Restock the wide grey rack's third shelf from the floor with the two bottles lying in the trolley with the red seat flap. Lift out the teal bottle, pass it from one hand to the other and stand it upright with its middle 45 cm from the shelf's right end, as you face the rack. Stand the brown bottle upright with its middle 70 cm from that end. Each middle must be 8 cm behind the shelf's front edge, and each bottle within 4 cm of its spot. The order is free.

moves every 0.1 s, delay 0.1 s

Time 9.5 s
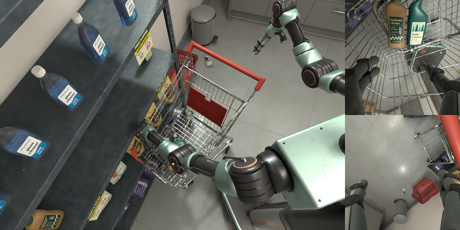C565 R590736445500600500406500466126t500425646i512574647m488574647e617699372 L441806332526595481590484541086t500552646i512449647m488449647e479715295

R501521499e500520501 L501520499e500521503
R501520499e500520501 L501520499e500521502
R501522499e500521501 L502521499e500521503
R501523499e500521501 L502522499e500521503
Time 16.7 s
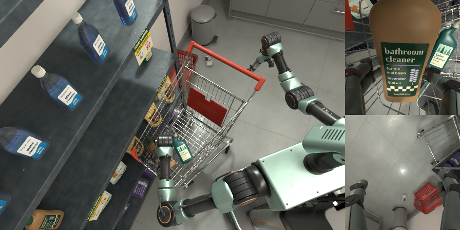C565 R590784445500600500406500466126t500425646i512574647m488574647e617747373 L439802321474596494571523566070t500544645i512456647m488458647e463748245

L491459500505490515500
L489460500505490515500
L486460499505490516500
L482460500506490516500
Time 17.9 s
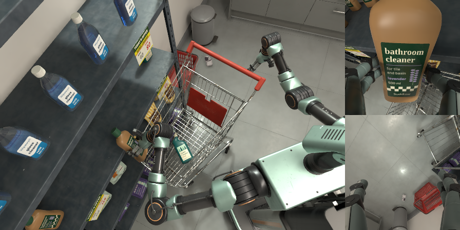C565 R590784445500600500406500466126t500425646i512574647m488574647e617747373 L410755322423564491516531594070t500544645i512456647m488458647e454730248

L468466497508491515500
L468472496508491515500
L466480496509491515500
L465486496510491515500
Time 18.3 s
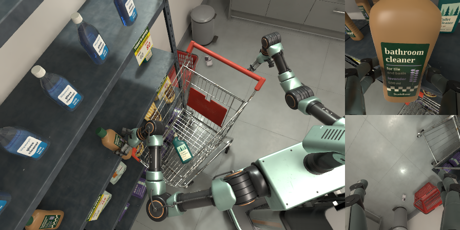C565 R590784445500600500406500466126t500425646i512574647m488574647e617748373 L396742321413548486497523597070t500544645i512456647m488458647e454733252

L464493496510492515500
L464498497509493515500
L467502497508494514500
L473504497506496512500
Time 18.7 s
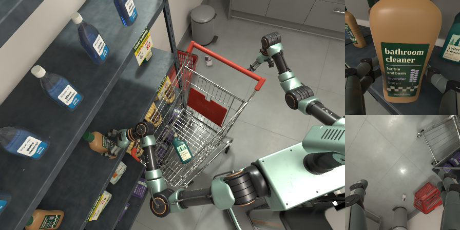C565 R590784445500600500406500466126t500425646i512574647m488574647e617748373 L380740319407532481483507598070t500544645i512456647m488458647e456740256

L482504498504498509500
L489502499502499506500
L496499499
hold
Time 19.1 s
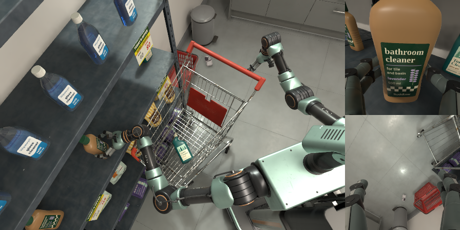C565 R590784445500600500406500466126t500425646i512574647m488574647e617748373 L372743319405523479478501598070t500544645i512456647m488458647e459746259

hold
hold
hold
hold
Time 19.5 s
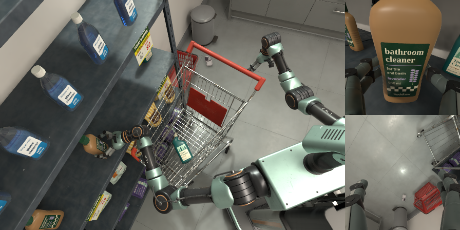C565 R590784445500600500406500466126t500425646i512574647m488574647e617748373 L372743319405523479479501598070t500544645i512456647m488458647e459746259

L503497499
hold
L503496499
hold
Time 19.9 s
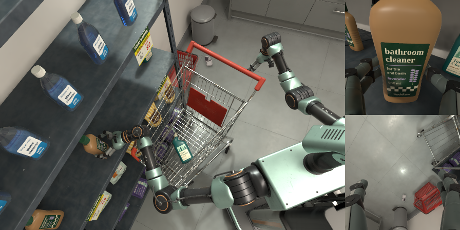C565 R590784445500600500406500466126t500425646i512574647m488574647e617748373 L372743319405523479479501598070t500544645i512456647m488458647e459746259

hold
L502497499
L502499499
L502502499
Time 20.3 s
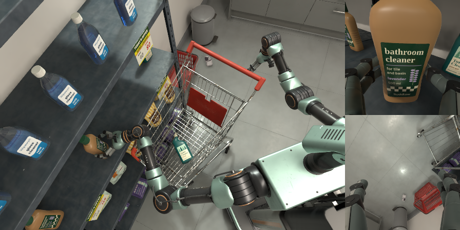C565 R590784445500600500406500466126t500425646i512574647m488574647e617748373 L372743319405523479479501598070t500544645i512456647m488458647e459746259

L502504499
L502503498
L502503498
L502502498
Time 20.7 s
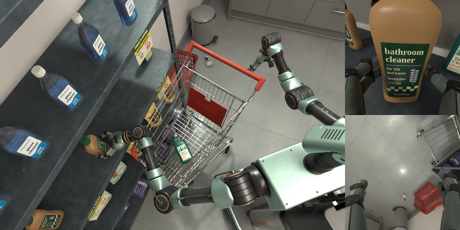C565 R590784445500600500406500466126t500425646i512574647m488574647e617748373 L372745319405523479479501598070t500544645i512456647m488458647e459747259

L502503499
L502503499
L503504499
L503503499
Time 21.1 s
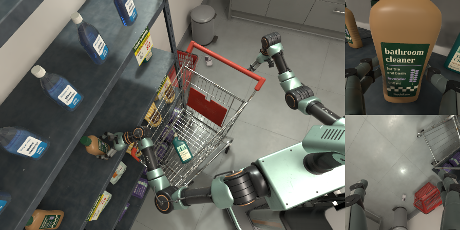C565 R590784445500600500406500466126t500425646i512574647m488574647e617748373 L372748319405523479479501598070t500544645i512456647m488458647e460748259

L502503499
L502503499
L502503499
L501497499
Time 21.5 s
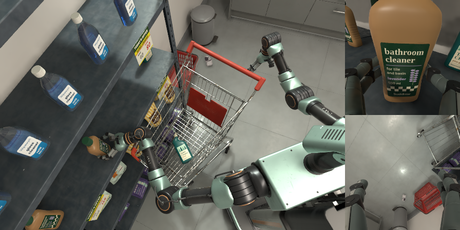C565 R590784445500600500406500466126t500425646i512574647m488574647e617748373 L373749319405522479479501598070t500544645i512456647m488458647e461749259

hold
hold
L502497499
hold
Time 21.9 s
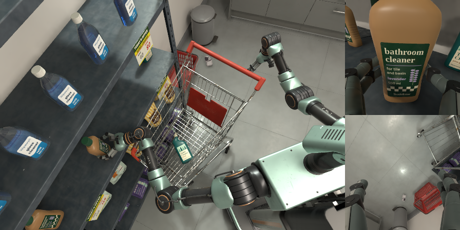C565 R590784445500600500406500466126t500425646i512574647m488574647e617748373 L372749319405523479479501598070t500544645i512456647m488458647e460749259

hold
L501498499t500485499i500513499m500512499
Lt500497500i500502500m500502500
Lt500501500i500499500m500499500
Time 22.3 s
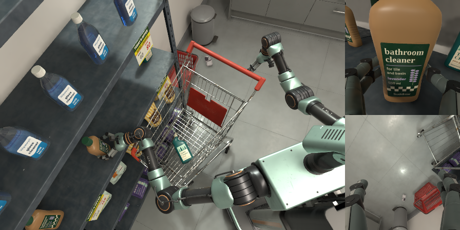C565 R590784445500600500406500466126t500425646i512574647m488574647e617748373 L372749319405523479479501598071t500545645i512456647m488457647e460749259

L502498499t500502500i500498500m500498500
Lt500503500i500497500m500497500
Lt500506500i500494500m500494500
Lt500514500i500486500m500486500
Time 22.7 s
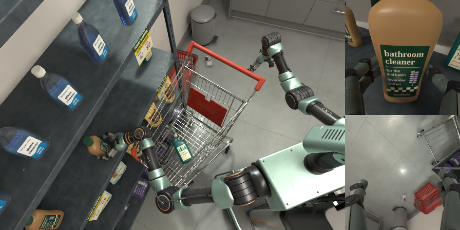C565 R590784445500600500406500466126t500425646i512574647m488574647e617748373 L373749319405523479479501598077t500548645i512453647m488454647e460749259

Lt500513500m500486500
Li500492500
hold
L501498499501500500500t500501500m500499500
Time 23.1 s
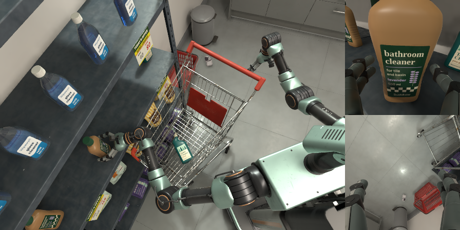C565 R590784445500600500406500466126t500425646i512574647m488574647e617748373 L373749319405523479479501598103t500561645i512441647m488441647e460749259

hold
hold
hold
hold
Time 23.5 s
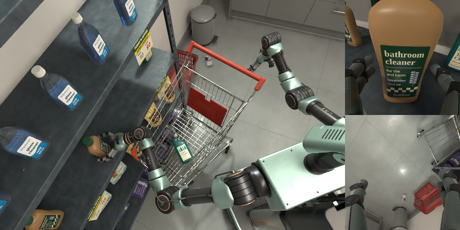C565 R590784445500600500406500466126t500425646i512574647m488574647e617748373 L372749319405523479479500598104t500562645i512440647m488440647e460749259

L502498499
L503498499
L505498499
L507497500
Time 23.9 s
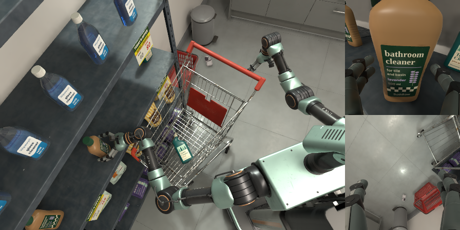C565 R590784445500600500406500466126t500425646i512574647m488574647e617748373 L373749319405523479479500598104t500562645i512440647m488440647e460749259

L512495501
L519493503
L526492504
L530493504499501498500
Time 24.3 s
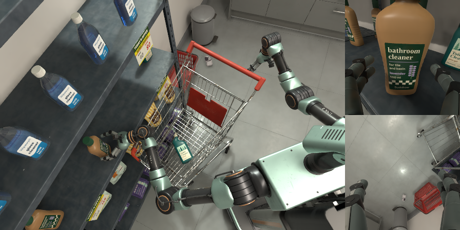C565 R590784445500600500406500466126t500425646i512574647m488574647e617747373 L378747320405523479479500598105t500562645i512440647m488440647e461749259

L532497504498503494500
L531503504497506491500
L532509505496508488500
L533513504495509485500
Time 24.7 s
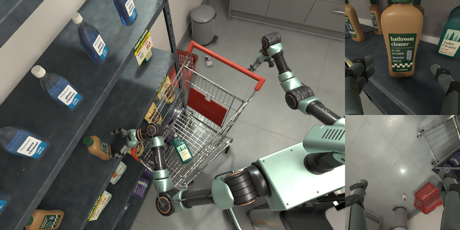C565 R590784445500600500406500466126t500425646i512574647m488574647e617747373 L391748323406531484485505599105t500562645i512440647m488440647e461749256

L533515504494509484500
L533517504494510484500
L531519505494510484500
L530519505493510484500
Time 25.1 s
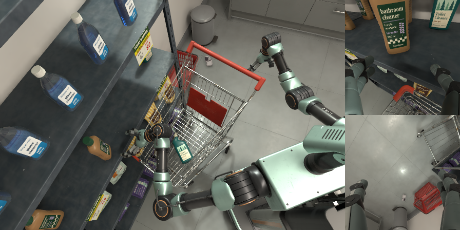C565 R590784445500600500406500466126t500425646i512574647m488574647e617747373 L404755325413550494501514599105t500562645i512440647m488440647e459744252

L529520506494510484500
L527521507495510484500
L525523508495510483500
L524525509495510483500
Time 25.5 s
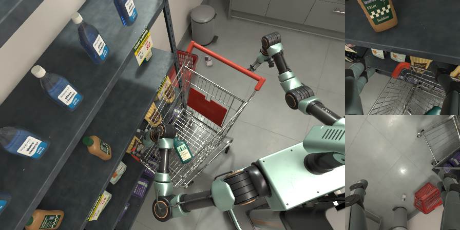C565 R590784445500600500406500466126t500425646i512574647m488574647e617747373 L416765329426568500519520596105t500562645i512440647m488440647e459743251

L522527510495510483500
L521528511495510484500
L521529512494511484500
L520529511494511485500
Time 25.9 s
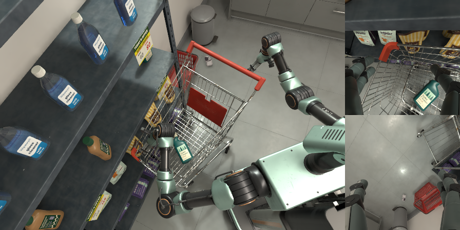C565 R590784445500600500406500466126t500425646i512574647m488574647e617747373 L425777334445583504537520591105t500562645i512440647m488440647e461750254

L519529511495510485500
L520531511494510485500
L520530512494511485500
L519528512494511485500
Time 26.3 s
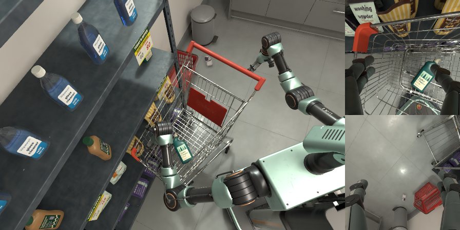C565 R590784445500600500406500466126t500425646i512574647m488574647e617748373 L433790339465594503554517582105t500562645i512440647m488440647e467759261

L519528513494510485500
L518528513494510485500
L519529515493510485500
L518529516492509486500
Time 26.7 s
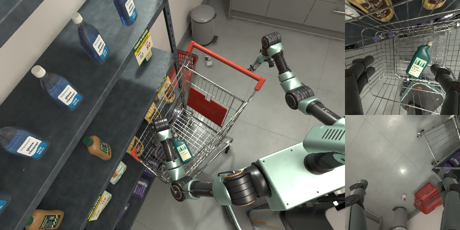C565 R590784445500600500406500466126t500425646i512574647m488574647e617748373 L441803345487599499569510571105t500562645i512440647m488440647e474766272

L520529518491508486500
L521530519491509487500
L523531519490509488500
L523534516490510488500
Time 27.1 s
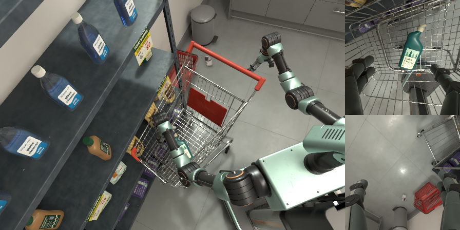C565 R590784445500600500406500466126t500425646i512574647m488574647e617748373 L449816352506599487579503561105t500562645i512440647m488440647e482769288

L522537511491510489500
L520542505492510490500
L518545497494509491500
L514545491496507492500
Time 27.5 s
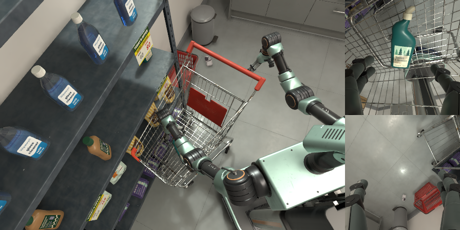C565 R590784445500600500406500466126t500425646i512574647m488574647e617748373 L458832356519594472587497549105t500562645i512440647m488440647e489766305

L511543485498505494500
L508535485499504496500
L505524487500502497500
L504513492500501498500
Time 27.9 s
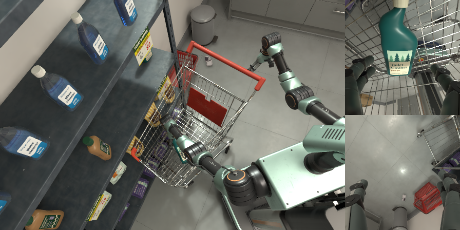C565 R590784445500600500406500466126t500425646i512574647m488574647e617748373 L462849351525591467590490543105t500562645i512440647m488440647e490762311

L502505495
hold
hold
hold
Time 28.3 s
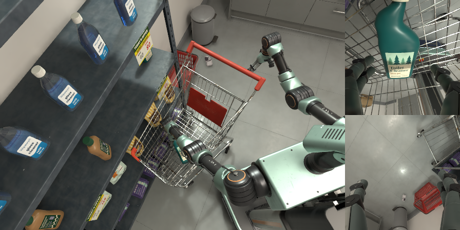C565 R590784445500600500406500466126t500425646i512574647m488574647e617748373 L463852350526591467590489542105t500562645i512440647m488440647e489760313

hold
hold
L500498498
hold
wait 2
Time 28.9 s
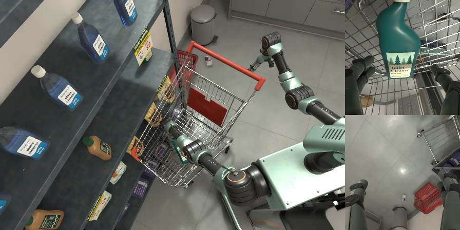C565 R590784445500600500406500466126t500425646i512574647m488574647e617748373 L462852350526591467590489543105t500562645i512440647m488440647e489760313

L501501499501500501500
L501506499502500502500
L501512499503499503500
L501516499504498503500
L501517499504499504500
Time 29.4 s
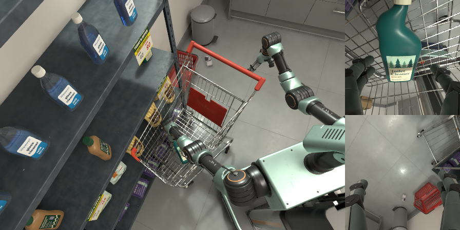C565 R590784445500600500406500466126t500425646i512574647m488574647e617748373 L462855350524592469590491543105t500562645i512440647m488440647e490760313

L501515499504500504500
L502514498504500503500
L502512498504500502500
L502509498503500502500e501498503
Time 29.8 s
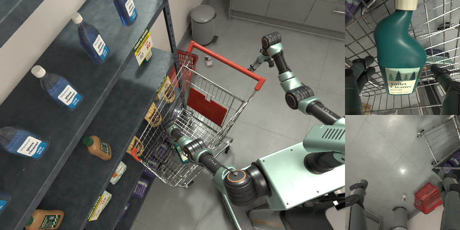C565 R590784445500600500406500466126t500425646i512574647m488574647e617748373 L462862350520595474590493543105t500562645i512440647m488440647e490759314

L502505499502500502500e500497504
L501501499
hold
hold
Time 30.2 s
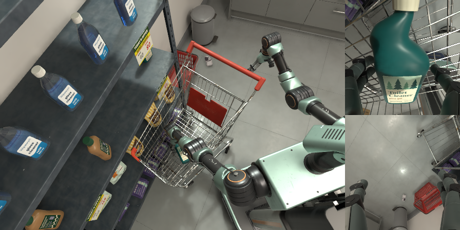C565 R590784445500600500406500466126t500425646i512574647m488574647e617748373 L462865350518596477590493543105t500562645i512440647m488440647e490758315

hold
Lt500490500i500508500m500508500
Lt500487500i500511500m500511500
Li500511500m500511500
Lt500494500i500511500m500511500
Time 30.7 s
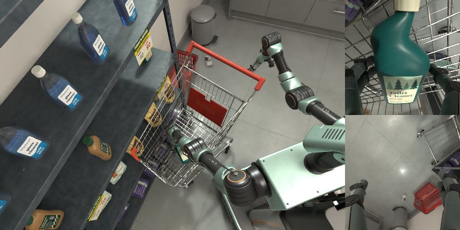C565 R590784445500600500406500466126t500425646i512574647m488574647e617748373 L462865350518596477590493543091t500554646i512446647m488446647e490758315

Lt500503501i500503500m500502500
Lt500492501i500509500m500509500
Lt500480500i500515500m500515500
Lt500476499i500517500m500517500
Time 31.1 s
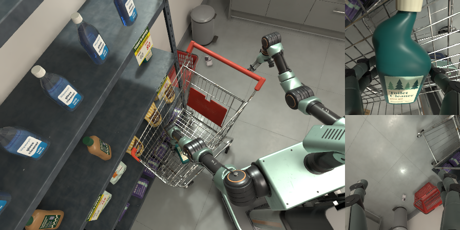C565 R590784445500600500406500466126t500425646i512574647m488574647e617748373 L462865350518596477590493543085t500552646i512450647m488451647e490758315

Lt500474497i500522498m500521498
Lt500474497m500522498
hold
Li500522498
hold
Rt500508500i500492500m500492500 L501496499
Rt500512500i500488500m500488500 L500494500e500503497
Rt500511500i500489500m500489500 L498490503e501506494
